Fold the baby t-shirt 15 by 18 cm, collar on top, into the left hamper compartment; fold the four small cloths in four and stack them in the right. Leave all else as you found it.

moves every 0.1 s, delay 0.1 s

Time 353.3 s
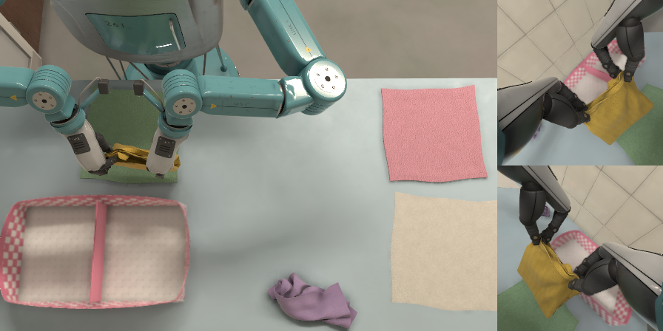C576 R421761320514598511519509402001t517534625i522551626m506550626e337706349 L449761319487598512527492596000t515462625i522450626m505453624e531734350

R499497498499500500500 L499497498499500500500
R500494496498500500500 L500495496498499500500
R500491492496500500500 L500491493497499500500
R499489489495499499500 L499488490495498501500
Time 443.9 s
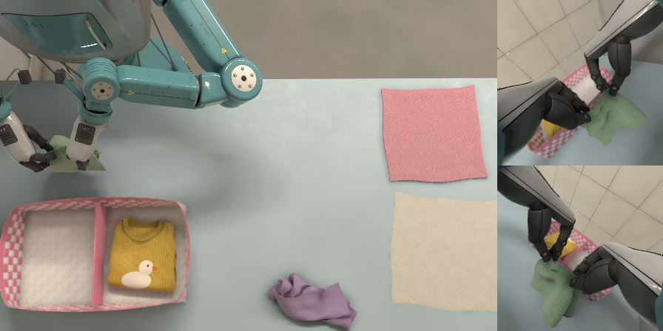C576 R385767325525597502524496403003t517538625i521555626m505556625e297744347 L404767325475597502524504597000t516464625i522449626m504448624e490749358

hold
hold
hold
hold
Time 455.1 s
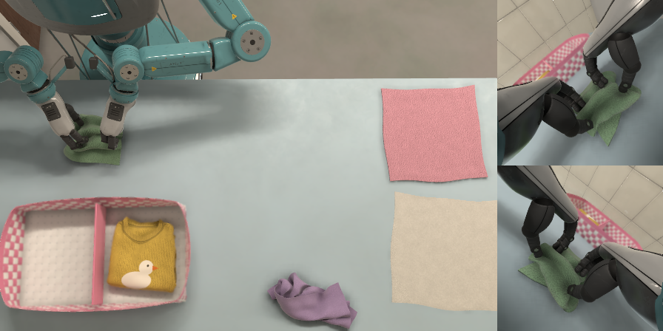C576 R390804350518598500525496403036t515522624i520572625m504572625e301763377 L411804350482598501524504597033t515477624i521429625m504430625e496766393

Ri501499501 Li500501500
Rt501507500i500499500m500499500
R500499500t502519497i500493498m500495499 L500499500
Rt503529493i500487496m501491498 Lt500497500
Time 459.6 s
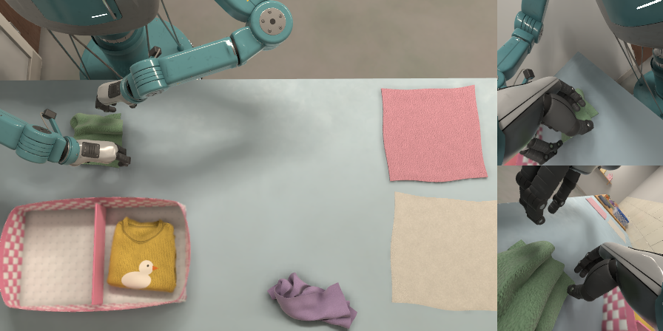C576 R410804331502600500600498500028t515525625i521568625m504568625e324749363 L418792363499600500600501500031t515476625i521430625m504430625e507745390

R500508500
R500506500
hold
hold
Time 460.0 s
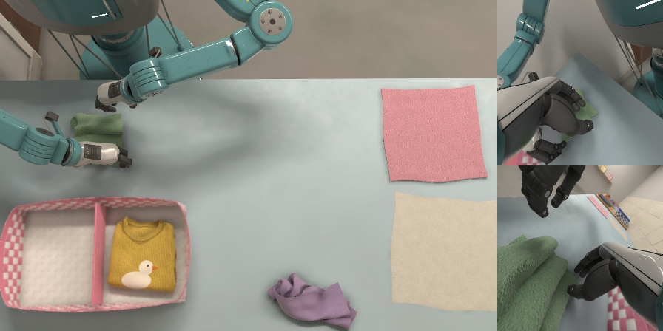C576 R410808330502600500600498500028t515525625i521568625m504568625e324751364 L418792363499600500600501501031t515476625i521430625m504430625e507746390

hold
R500501500
R500502500
R500503500
R500503500
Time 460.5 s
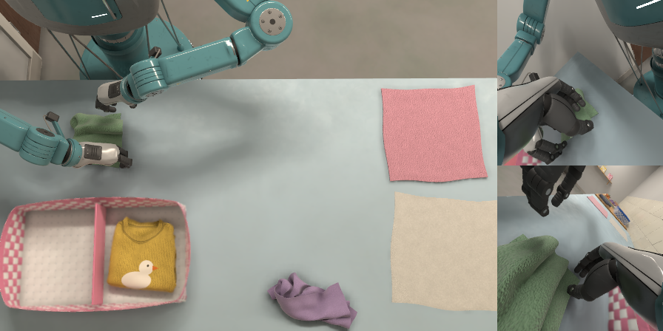C576 R410808330502600500600498500028t515525625i521568625m504568625e325752364 L418792363499600500600501501031t515476625i521430625m504430625e507746390

R500503500
R500503500
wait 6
Rt500506500i500496500m500495500
hold
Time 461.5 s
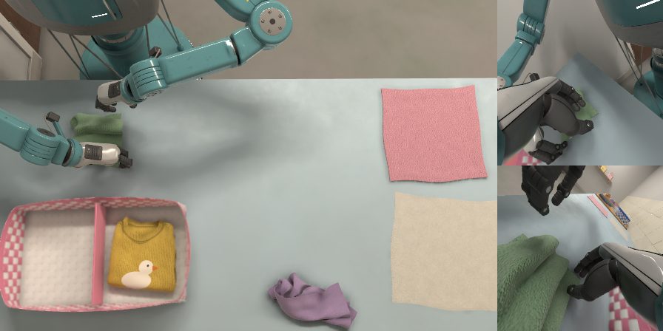C576 R410808330502600500600498500027t515526625i521567625m504567625e325752364 L418792363499600500600501501031t515476625i521430625m504430625e507746390

Rt500506500i500496500m500495500
Rt500505500i500496500m500495500
Rt500505500i500496500m500495500
Rt500505500i500496500m500495500
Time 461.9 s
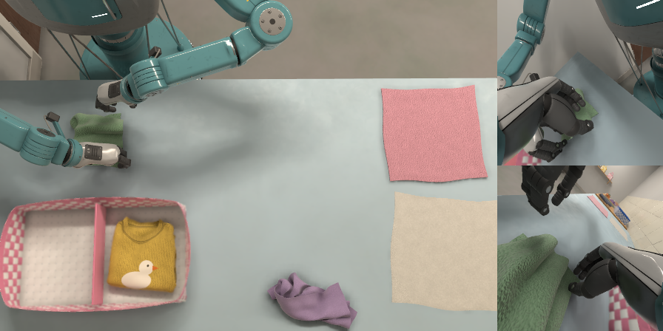C576 R410808330502600500600498500015t515532625i521562625m504561625e325752364 L418792363499600500600501501031t515476625i521430625m504430625e507746390

Rt500506500i500496500m500495500
Rt500506499i500496500m500495500
Rt500506499i500495500m500495500
Rt500506500i500495500m500495500
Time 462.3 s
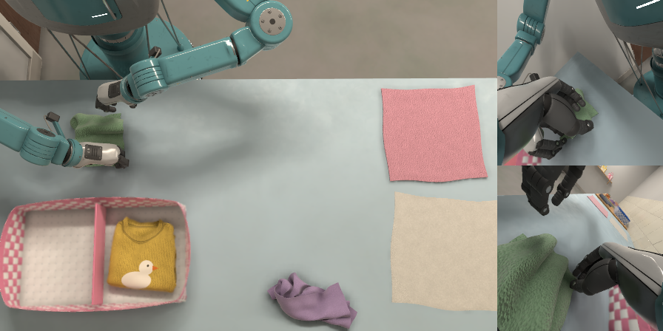C576 R410808330502600500600498500004t515537624i521557625m504555626e325752364 L418792363499600500600501501031t515476625i521430625m504430625e507746390

Ri500495500m500495500
Rt500500499i500494499m500494499
Rt500500499i500493499m500493499
Ri500492499
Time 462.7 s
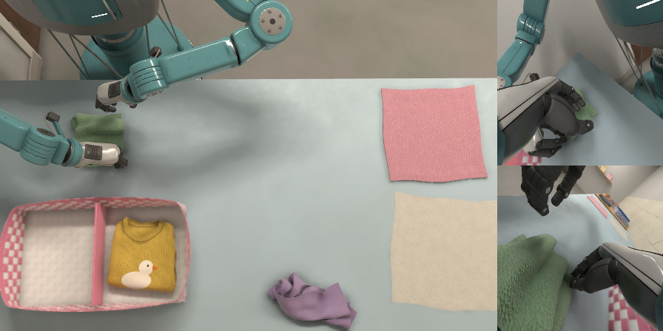C576 R411808330502600499600498500002t515535625i521554626m504551626e325752364 L418792363499600500600501501031t515476625i521430625m504430625e507746390

Ri500493498
Rt501511497i499494498m500496498
Rt502524492i498488495m501492496
Rt503535485i497482491m501488493
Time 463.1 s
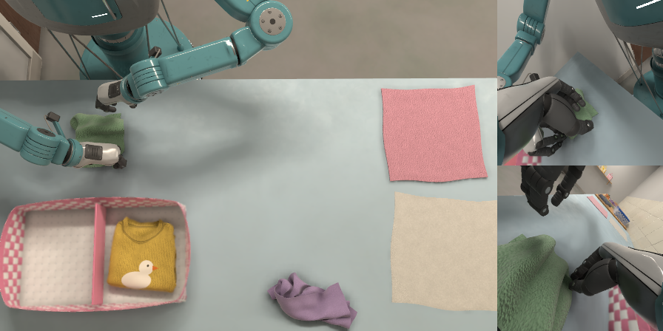C576 R411808330502600500600498500001t515533625i521549625m504549626e325752364 L418792363499600500600501501031t515476625i521430625m504430625e507746390

Rt504537484i498480490m501487493
hold
hold
hold
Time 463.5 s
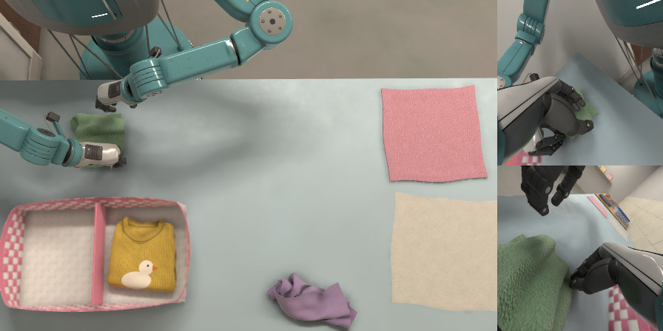C576 R411808330502600500600498500000t516538625i520543623m506549626e325752364 L418792363499600500600501501031t515476625i521430625m504430625e507746390

Ri499486492
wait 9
R499501500
R499498499
R500493498501499501500
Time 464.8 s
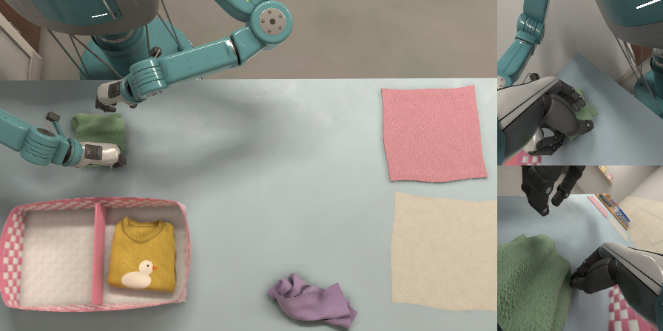C576 R410808330502600500600498500000t516538625i520545624m506549626e325752364 L418792363499600500600501501031t515476625i521430625m504430625e507746390

R500489497
R501487497
R501488496
R503488494
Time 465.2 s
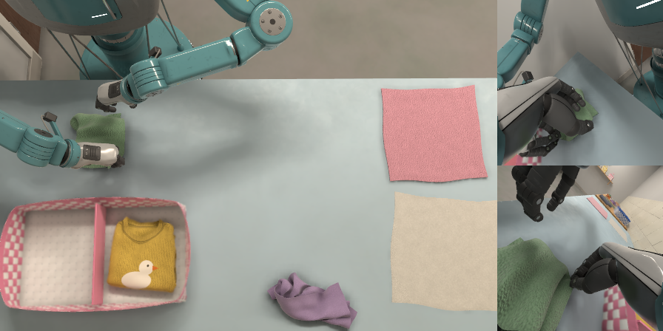C576 R411803329501600500600499501000t516538625i520545624m506549626e326749363 L418792363499600500600501501031t515476625i521430625m504430625e507745390

R504489492
R507490489
R508490486
R509490484
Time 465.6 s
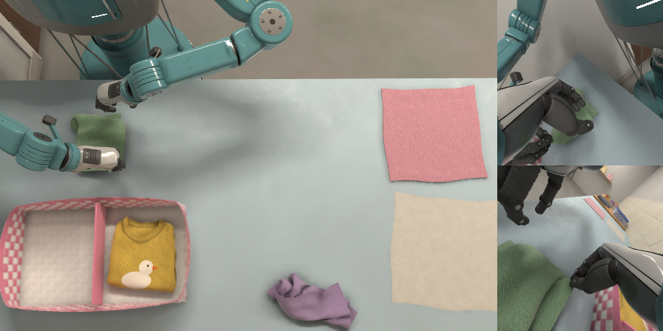C576 R413799324501600501600499501000t516538625i520545624m506549626e331747362 L418792363499600500600501501031t515476625i521430625m504430625e507746390

R510490483
R510491484
R509493486e521487499
R507496490e516487499
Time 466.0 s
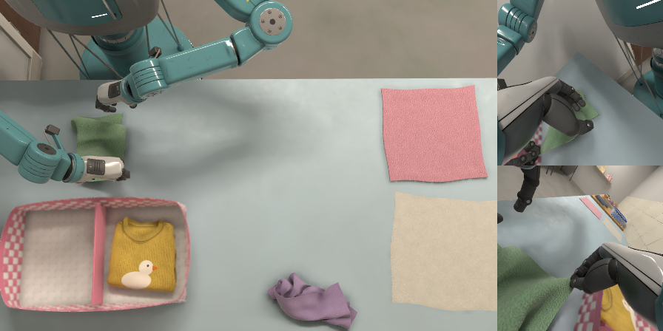C576 R417795318501600501600499501000t516538625i520545624m506549626e340742362 L418792363499600500600501501031t515476625i521430625m504430625e507745390

R504496493e511491499
R502498496
hold
hold
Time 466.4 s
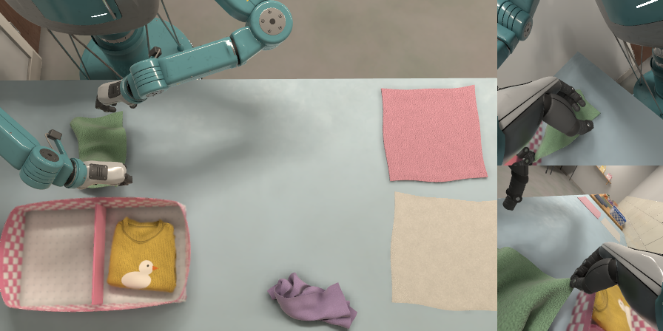C576 R418794316501600501600499501000t516538625i520545624m506549626e343740362 L418792363499600500600501501031t515476625i521430625m504430625e507745390

hold
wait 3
L498502500500499500500t500498499i500499500
L495504499500497500500t500492499i500503500m500501500
L491508498500494500500t500498500i500501500
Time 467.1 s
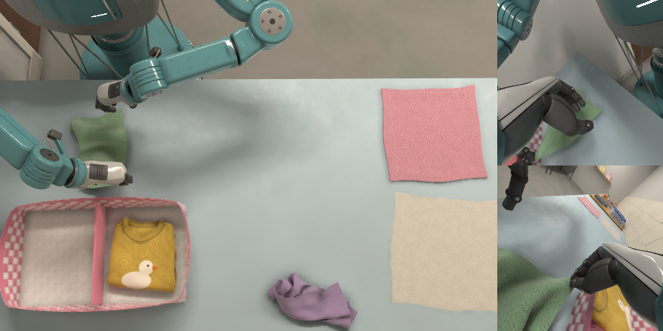C576 R418794316501600500600499501000t516538625i520545624m506549626e343740362 L418793363499600500600501502030t515475624i521430625m504430625e507746390

L487510498500492500500t500496500i500502500
L486512498499492500500t501489497i500507498m500505499
L486514498499492500500t500499500i500500501m500500501
L489514498500493500500t500505501i500499501m500500501
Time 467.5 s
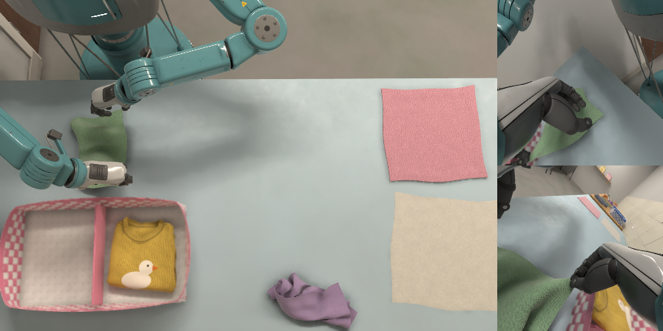C576 R418794316501600500600499501000t516538625i520545624m506549626e343740362 L412797362500600500599500513017t516467623i521435624m504433624e503750388

L491513499500494501500
L495512499
L497513500500498500500
L498513500
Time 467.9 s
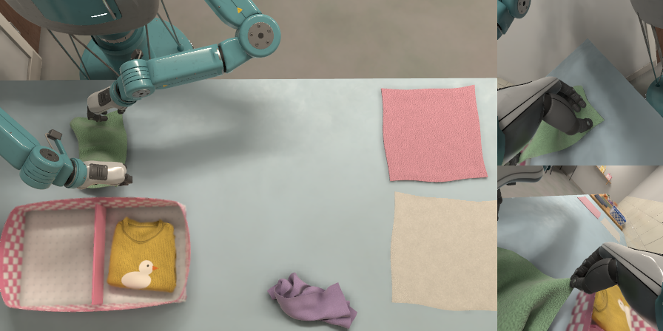C576 R418794316501600500600499501000t516538625i520545624m506549626e343740362 L409802361499600500598501520026t515473624i521433626m504432626e501753388

L498512500
L499509500
L500506500499499500500
L500503500
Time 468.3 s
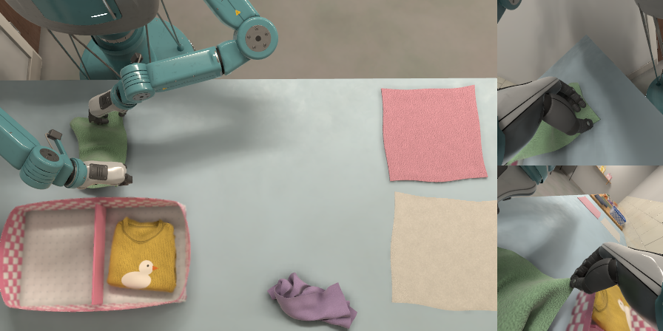C576 R418794316501600500600499501000t516538625i520545624m506549626e343740362 L408807361499600500598501521027t515474624i521433626m504432626e500756389

L500501500
hold
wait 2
L500501500
L500502500
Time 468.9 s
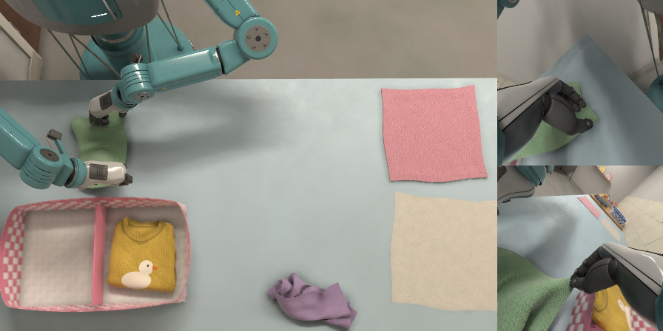C576 R418794316501600500600499501000t516538625i520545624m506549626e343740362 L408808361499600499598501522027t515474624i521433626m504432626e500756389

L500502500
hold
L500502500
hold
Li500499500
hold
L500502500
hold
Lm500501500
Lt499500500
Li500498500
hold
L501502500t500495500i500504500m500505500
Li500504500
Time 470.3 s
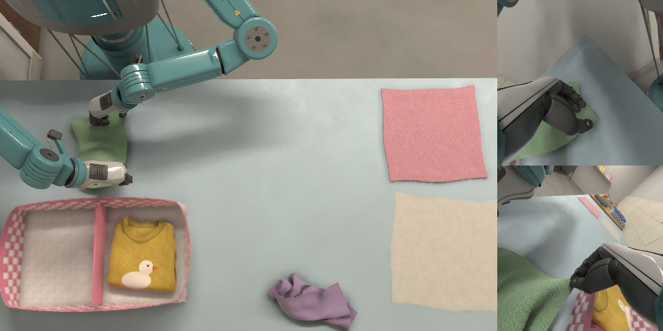C576 R418794316501600500600499501000t516538625i520545624m506549626e343740362 L408808361499600499598501521026t515474624i521432625m504433625e500756389

Lt500495500i500504500m500505500
Lt500495500i500505500m500505500
Lt500495500m500505500
Lt500495500i500505500m500505500
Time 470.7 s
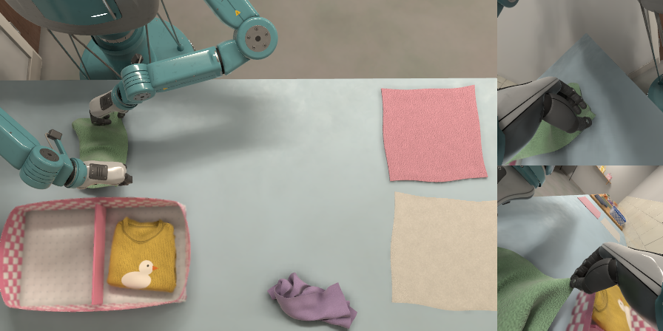C576 R418794316501600500600499501000t516538625i520545624m506549626e343740362 L408808361499600499598501521017t515469625i521437625m504438625e500756389

L501503500t500494500i500505500m500505500
Lt501494500i500505500m500506500
L501502500t501493500i500505500m500506500
Lt501493500i500505500m500506500
